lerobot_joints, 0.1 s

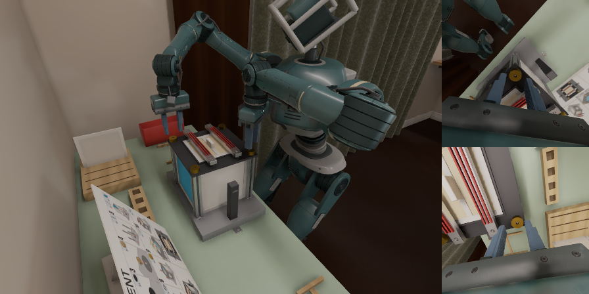R joints 130 18 -128 86 -50 75 140, 492 -104 230, 0 -2 -100, 100 -2 0, 36. L joints 113 34 -89 126 -67 90 -146, 306 84 227, 1 0 -100, 85 53 1, 36. Torso joints 376. Base. Camera 697 615 626, -40 -74 -54, -88 47 0
{"right_j1.pos": 130.2, "right_j2.pos": 18.2, "right_j3.pos": -127.7, "right_j4.pos": 85.7, "right_j5.pos": -49.6, "right_j6.pos": 75.5, "right_j7.pos": 140.1, "right_grip.pos": 33, "left_j1.pos": 113.3, "left_j2.pos": 33.8, "left_j3.pos": -88.9, "left_j4.pos": 126.0, "left_j5.pos": -66.8, "left_j6.pos": 89.8, "left_j7.pos": -145.9, "left_grip.pos": 32, "t1.pos": 375.5, "forward.pos": 0.0, "left.pos": 0.0, "turn_left.pos": 0.0}

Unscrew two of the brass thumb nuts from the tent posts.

{"right_j1.pos": 129.7, "right_j2.pos": 17.8, "right_j3.pos": -129.0, "right_j4.pos": 86.2, "right_j5.pos": -49.5, "right_j6.pos": 73.7, "right_j7.pos": 145.1, "right_grip.pos": 33, "left_j1.pos": 112.4, "left_j2.pos": 33.9, "left_j3.pos": -89.3, "left_j4.pos": 126.3, "left_j5.pos": -67.8, "left_j6.pos": 89.4, "left_j7.pos": -146.6, "left_grip.pos": 32, "t1.pos": 375.6, "forward.pos": -0.2, "left.pos": 0.0, "turn_left.pos": 0.0}
